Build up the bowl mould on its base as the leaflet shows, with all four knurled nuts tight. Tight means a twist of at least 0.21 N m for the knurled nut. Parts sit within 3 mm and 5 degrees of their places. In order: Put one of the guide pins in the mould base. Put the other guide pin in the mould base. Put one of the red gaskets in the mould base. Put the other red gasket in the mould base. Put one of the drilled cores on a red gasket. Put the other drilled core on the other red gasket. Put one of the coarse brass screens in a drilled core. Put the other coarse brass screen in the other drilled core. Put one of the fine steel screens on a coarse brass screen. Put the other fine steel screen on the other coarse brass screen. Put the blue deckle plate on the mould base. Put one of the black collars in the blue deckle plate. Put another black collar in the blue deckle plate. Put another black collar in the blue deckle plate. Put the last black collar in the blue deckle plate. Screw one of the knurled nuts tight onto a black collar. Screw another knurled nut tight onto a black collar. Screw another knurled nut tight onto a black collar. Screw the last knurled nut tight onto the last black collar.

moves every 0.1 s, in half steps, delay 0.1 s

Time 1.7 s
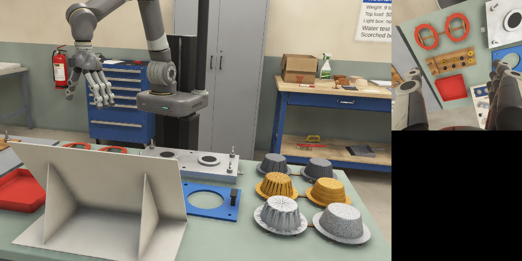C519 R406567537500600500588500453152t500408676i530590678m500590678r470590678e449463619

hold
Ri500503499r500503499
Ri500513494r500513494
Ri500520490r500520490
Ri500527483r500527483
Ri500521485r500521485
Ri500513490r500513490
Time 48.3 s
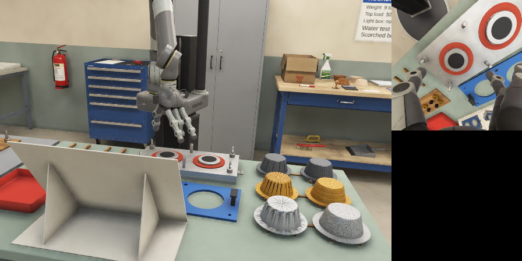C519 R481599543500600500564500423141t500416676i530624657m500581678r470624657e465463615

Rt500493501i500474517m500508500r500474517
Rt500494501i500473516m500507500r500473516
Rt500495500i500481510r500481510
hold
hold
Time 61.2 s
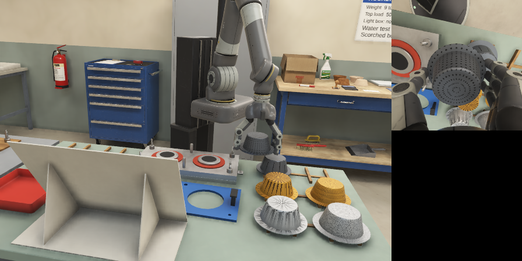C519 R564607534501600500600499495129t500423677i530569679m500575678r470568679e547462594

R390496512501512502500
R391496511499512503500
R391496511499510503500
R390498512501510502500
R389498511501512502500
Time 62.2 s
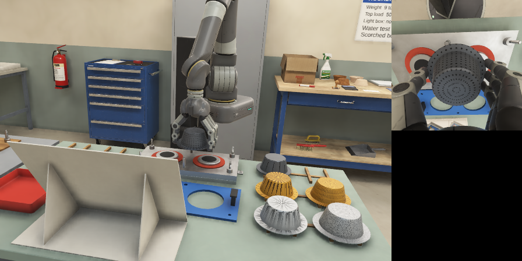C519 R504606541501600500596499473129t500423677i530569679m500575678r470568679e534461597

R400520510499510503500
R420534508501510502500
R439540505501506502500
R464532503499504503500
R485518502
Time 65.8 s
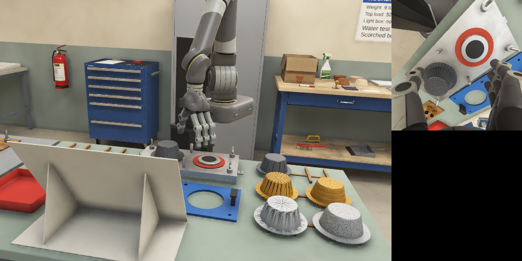C519 R508601541499600500552501415148t500413676i530584678m500584678r470584678e535460602

R583500493501560497500
R583500493501560497500
R586500494499560498500
R586500494499562498500
R586500494499562498500
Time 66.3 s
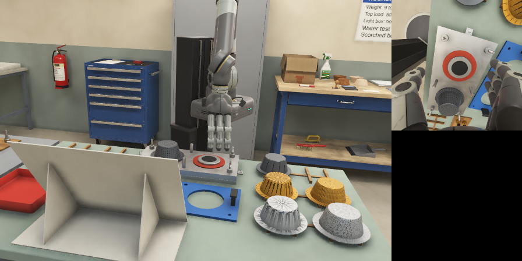C519 R531601539499600500497500400148t500413676i530584678m500584678r470584678e537459605

R586500494499562498500
R587502493499562498500
R590504493499564498500
R592510492499566498500
R593516491501566497500
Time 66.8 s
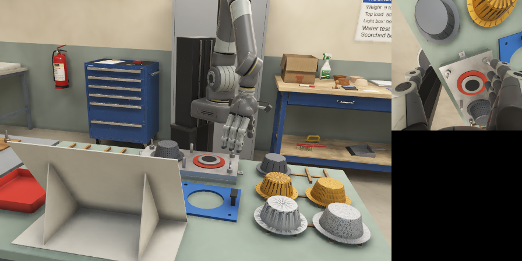C519 R555602537499600500441499420148t500413676i530584678m500584678r470584678e541460603

R595520493501566497500
R593520491499566498500
R583520493499560498500
R570522494499550498500
R552520496499538498500
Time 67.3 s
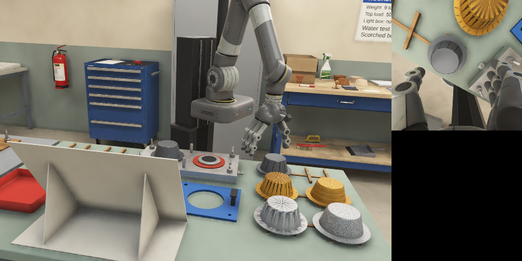C519 R580607535499600500405499468148t500413676i530584678m500584678r470584678e553463594

R531516497499524498500
R513510499499512498500
R504502500
hold
hold
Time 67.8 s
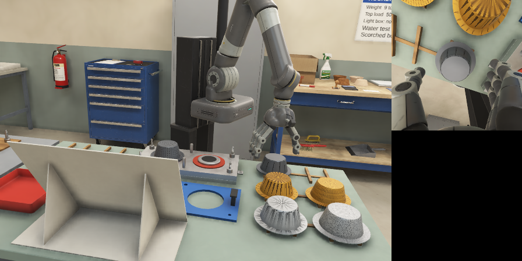C519 R586610534500600500401500483148t500413676i530584678m500584678r470584678e559465590

R500504500
R503524501
R504546502
R503558501
R500558500
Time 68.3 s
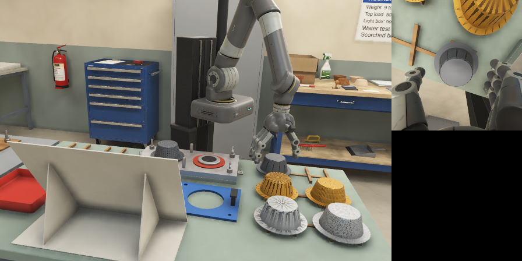C519 R586616534500600500401500483148t500413676i530584678m500584678r470584678e562467587

R498550501499498498500
R498538501
R500524500
R501514502
R501508502
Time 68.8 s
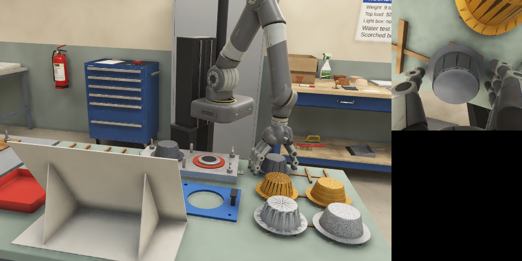C519 R587628534500600500402500482148t500413676i530584678m500584678r470584678e568472578

R500502500
hold
hold
R500502500t500505500i500496500m500496500r500496500
R500502500500502500500t500512500i500488500m500488500r500488500
Rt500511500i500489500m500488500r500489500
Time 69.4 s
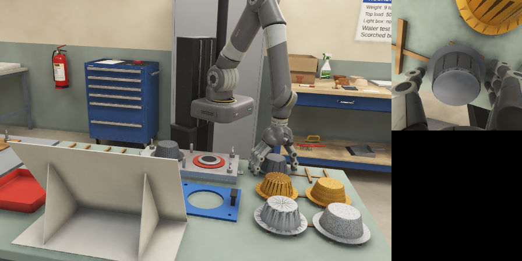C519 R587629534500600500402500482145t500414676i530583678m500583678r470583678e568472577

R500500500t500509500i500489500m500488500r500489500
Rt500495500i500489500m500501501r500489500
Rt500507503i500497501m500493502r500497501
Rt500521504i500494501m500487502r500494501
Rt500534504i500491502m500483502r500490502
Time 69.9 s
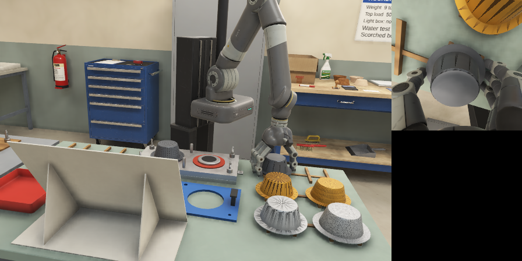C519 R587629534500600500401500483134t500418676i530568678m500576678r470568678e568472577

Ri500489501m500483502r500489501
Rt500534501i500484501m500478501r500484501
Rm500477501
hold
R500498500
R500488500
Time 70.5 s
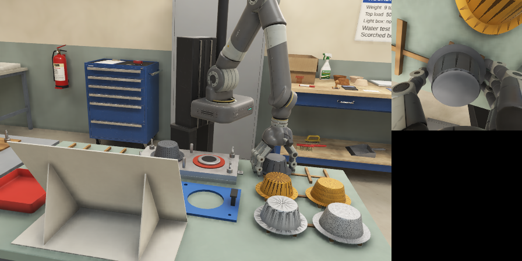C519 R587629534500600500401500483129t500422676i530568679m500574678r470568679e568472577

R497474499
R493452500500498500500
R482430502
R461422501500496500500
R437426501500492500500
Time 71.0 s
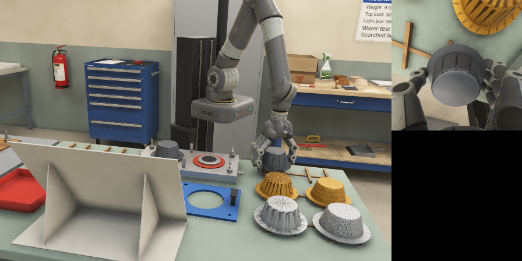C519 R585620534500600500402500482129t500422676i530568679m500574678r470568679e563468584

R417442500501490502500
R408460501501490502500
R402478502501490502500
R400490501500488500500
R400496501501488502500
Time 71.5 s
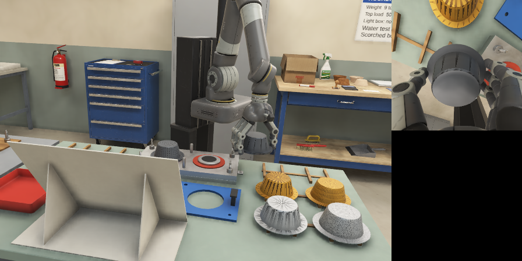C519 R563607535500600500404500473128t500422676i530568679m500574678r470568679e547461596

R400498501501490502500
R400500501501490502500
R402502502499488503500
R414514502499490503500
R427526501499492503500
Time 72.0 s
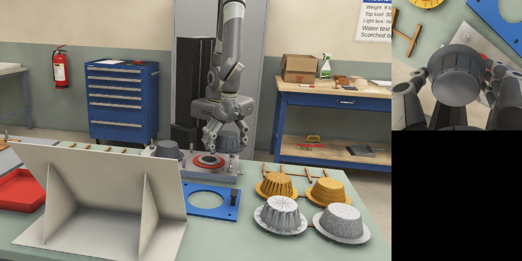C519 R535607535501600500407501462128t500422676i530568679m500574678r470568679e541461597

R446534501501494502500
R465534501
R483526499
R496516500498500501500
hold
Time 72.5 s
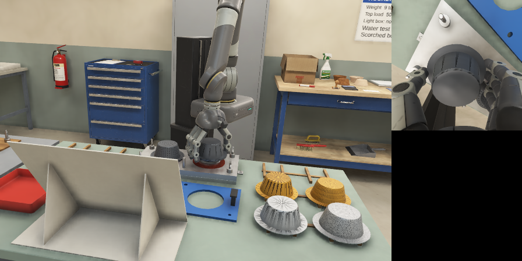C519 R522616536500600501409501458128t500422676i530568679m500574678r470568679e541464586

hold
R500496500
hold
R500498500
R498504501
R498510501
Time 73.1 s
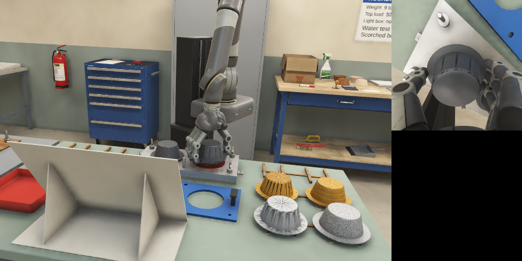C519 R522617536500600500409500458128t500422676i530568679m500574678r470568679e541464585

R500510500499500498500
R500508500
R500506500
R500504500
R500502500
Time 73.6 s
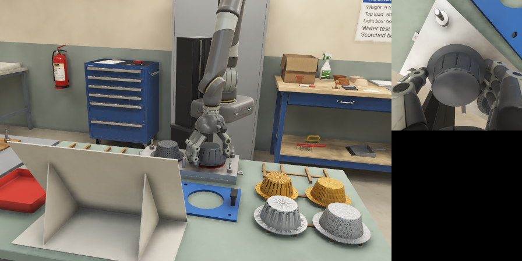C519 R522620536501600499409500458128t500422676i530568679m500574678r470568679e540465581

R500502500
hold
hold
hold
R500502500t500517502i500493500m500488501r500493500
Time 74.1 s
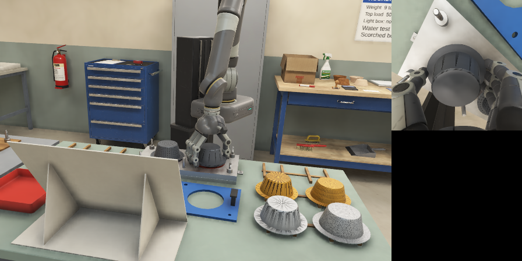C519 R522621535499600499409499458128t500422676i530568679m500574678r470568679e541466581

R500498500t500501500i500500501m500500501r500500501
R501486502t500499500i500502500m500502500r500502500
R500470500t500498500i500503500m500503500r500503500
R500446500t500496500i500504500m500504500r500503500
R504430500t500491500i500513500m500510500r500513500
R520430490t500493500m500507500r500513500
